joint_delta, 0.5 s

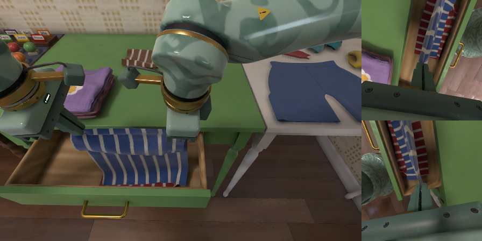R joints 128 16 -98 118 -111 90 -15, 436 8 910, 19 10 -98, 98 0 19, 2. L joints 124 64 -93 136 -117 101 -48, 438 222 915, 20 -10 -97, -98 -1 -20, 2. Torso joints 173. Base. Head 0 50. Camera 222 0 1200, 64 0 -77, 0 -100 0

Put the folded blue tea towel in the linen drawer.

R488495465500436473524499 L483502463501442439528499 B500500500
